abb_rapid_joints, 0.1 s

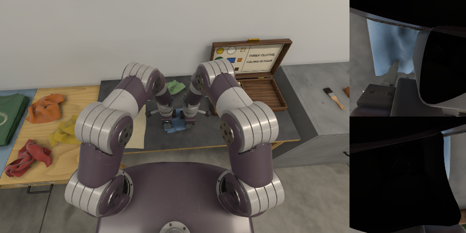R joints -17 45 39 80 4 16 -78, 429 -70 17, 0 2 -100, 100 4 1, 27. L joints -21 45 40 75 4 19 -70, 434 37 17, 1 -3 -100, -100 -3 -1, 47. Torso joints 831. Base. Head 0 60. Camera 10 0 830, 49 0 -87, 0 -100 0
T_ROB_R: MoveAbsJ [-17.3,44.7,39.0,79.9,3.8,15.8,-78.4], vmax, fine, tool0;
T_ROB_R: g_MoveTo 27.5;
T_ROB_L: MoveAbsJ [-21.5,45.1,40.2,75.0,4.1,18.5,-70.5], vmax, fine, tool0;
T_ROB_L: g_MoveTo 46.9;
Set_torso [831.3];
Set_base [0.0,0.0,0.0];
Set_head [0.0,60.2];

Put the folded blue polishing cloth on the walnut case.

T_ROB_R: MoveAbsJ [-17.2,43.8,39.2,80.6,3.9,15.7,-78.5], vmax, fine, tool0;
T_ROB_R: g_MoveTo 31.5;
T_ROB_L: MoveAbsJ [-21.8,43.9,40.9,76.3,4.4,17.8,-70.4], vmax, fine, tool0;
T_ROB_L: g_MoveTo 52.9;
Set_base [0.1,-0.1,0.0];
